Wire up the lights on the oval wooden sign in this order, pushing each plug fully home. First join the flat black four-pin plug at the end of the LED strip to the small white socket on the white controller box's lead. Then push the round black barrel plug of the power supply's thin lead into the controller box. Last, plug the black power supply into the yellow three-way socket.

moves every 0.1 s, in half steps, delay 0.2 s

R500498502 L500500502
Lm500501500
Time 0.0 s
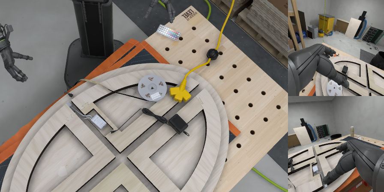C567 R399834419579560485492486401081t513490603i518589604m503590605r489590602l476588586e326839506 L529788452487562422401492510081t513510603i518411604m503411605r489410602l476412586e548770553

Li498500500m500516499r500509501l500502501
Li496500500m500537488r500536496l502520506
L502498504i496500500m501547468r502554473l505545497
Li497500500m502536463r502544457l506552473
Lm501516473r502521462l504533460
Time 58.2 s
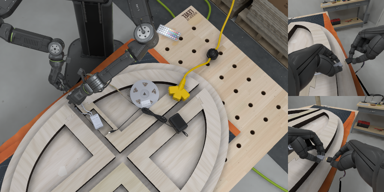C567 R426895425548581467432511427000t513531604i514548605m505538553r491536547l482535543e351843478 L435897416467585540563488577010t513473604i516449606m500451604r491464547l482465543e520831460

R500502498504494496500e494492502
R500502494506488492500e492482502
R498502492508486490500 Lt500466482m504516491
R498502490508486490500e488478503
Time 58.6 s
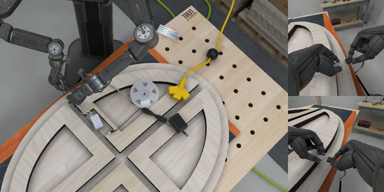C567 R426896424549581468433512427000t513531604i514548605m505538553r491536547l482535543e351843478 L435897416466585540563488577010t512473604i516449606m500451604r491464547l482465543e520831460

R498502492508486490500
R500502494506488492500 Lm499516492
Lt508466484i500516493
R500498500 Lt514468485m499519490
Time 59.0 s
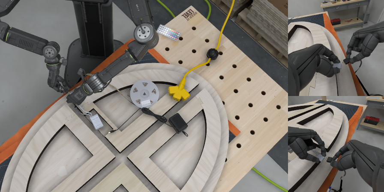C567 R426896423556580478441520422000t513531604i514548605m505538553r491536547l482535543e349839479 L435897416467585540562488577009t503473603i517454604m507448605r491464547l482465543e520831460

Lt515467484i500513494m502521488
Lt513467484i498514493m504523487
hold
Lt512468484i496514493m498522488
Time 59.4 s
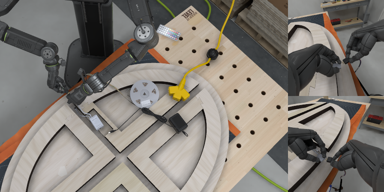C567 R426896422558579480443521421000t513531604i514548605m505538553r491536547l482535543e348839480 L435897416467585540562488577007t504471603i520456604m502447606r491464547l482465543e520831460

hold
Lt513468484i498516492
hold
Lt514468484i497516491m497522488
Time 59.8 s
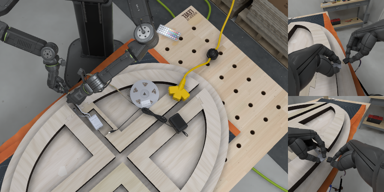C567 R426896422558579480443521421000t513531604i514548605m505538553r491536547l482535543e348839480 L435897416466585540562488577007t505471603i519456604m507447606r491464547l482465543e520831460

hold
Lt514467483i497517491
hold
hold
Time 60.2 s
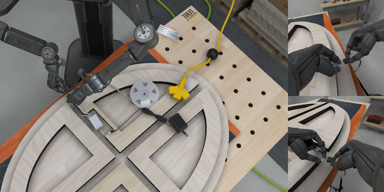C567 R426896422558579480443521421000t513531604i514548605m505538553r491536547l482535543e348839480 L435897416466585540562488577008t508472604i519455605m506448606r491464547l482465543e520831460

R496496506 L502500504500504500500i496519489
R490492510 L502502508500510500500
R485490511 L502506510500516500500m498518489
R481490513 L500506510500518500500t503467483m498516491
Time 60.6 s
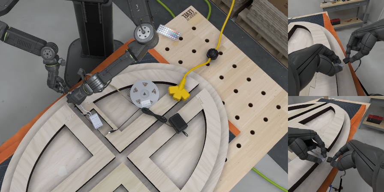C567 R426896423558579480443521421000t513531604i514548605m505538553r491536547l482535543e348839480 L435897416467585541563488576008t515473604i520454605m506450605r491464547l482465543e520831460

R481490513 L500508510500518500500t495479490i499505498m499510495
R483488513 L500506510500518500500t493485493i499507498m500497504
R488490509t501515495i503483493 L500504508t489507503i502495502m501489508r500501504l500501503
R494494508 L502502506500508500500t490503503i501502501m501494506r500502509l501502507
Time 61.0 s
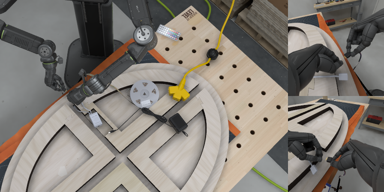C567 R423895424558579480443521421000t513531604i514548605m505538553r491536547l482535543e345838482 L435898418471585544571488570000t523462601i518457604m504465598r491464547l482465543e519835460

Lm501497504
Lt497498501
Rt505516494 Lt500495498i499504498m500502499r500500501
Lt502481492i497510496m499509495r500500498l500500499
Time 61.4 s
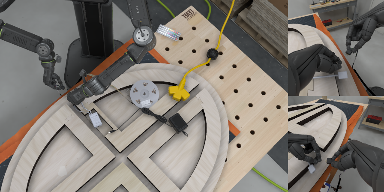C567 R422894425558579480443521421000t510531604i516547605m505538553r491536547l482535543e343837483 L435899418473585545574488566000t513466604i520457606m505458605r491466555l482467549e519837460

Lt501483493m499508496l500500498
Rt507516494 Lt500494498i499504499m499503499r500500497l501500498
Lt500498499i500503499m499500500l501500498
Lr500500498l500500498
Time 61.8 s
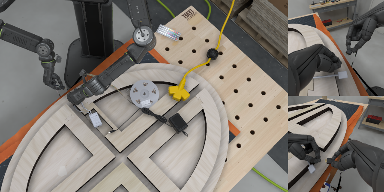C567 R422894425558579480443521421000t510531604i516547605m505538553r491536547l482535543e343837483 L435899418474585545574488566000t513463604i520458605m506460604r491466554l482467549e519837460

Li499502499r500500498
Lt500497499i499502499r500499498l500499499
Rt506514494i500487494 L500492502
Rt506513495i499488495 L502480504
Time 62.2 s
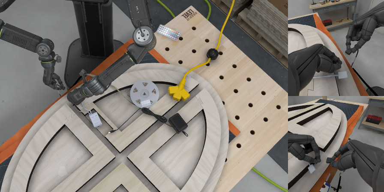C567 R422894425558579480443521421000t512531604i516547605m505538553r491536547l482535543e343837483 L436899418474585545574488566000t513465604i520458605m505459605r492466551l482467546e519837460

Rt505512496i499490496 L504472504498502502500t500496499i499503499
Rt503510497i500490497 L506472506498506506500
Ri501492497 L510478510495512512500
Rt499509497 L513486515491518522500
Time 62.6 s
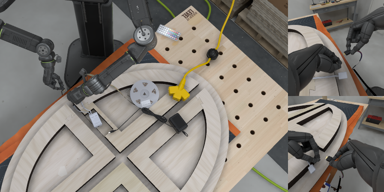C567 R422894425558579480443521421000t516530604i513548605m505538553r491536547l482535543e343837483 L436896418473585545574489566000t513465604i520458605m505459605r492465550l482466546e519835461

L517490517489524530500
Rt499508498 L519492519486528533500
L521492519487528531500
L519494517487524529500
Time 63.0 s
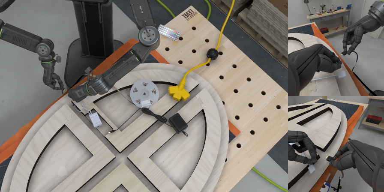C567 R422894425558579480443521421000t515531604i513549605m505538553r491536547l482535543e343837483 L438894420468584544582501558000t513464604i520458605m505459605r492465550l482466546e524839462

L515494515491520524500
hold
hold
hold
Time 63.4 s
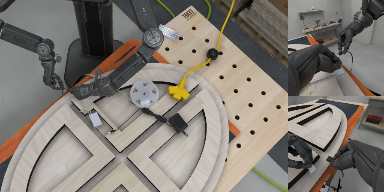C567 R422894425558579480443521421000t515530605i513548605m505538553r491536547l482535543e343837483 L440893423461582543587517546000t513464604i520458605m505459605r492465550l482466546e528847466

hold
Rt499508497m500500501r500500501l500500501
Lt499501500i500497501m500502499
Lt499515503i501483503m499508488r500500501
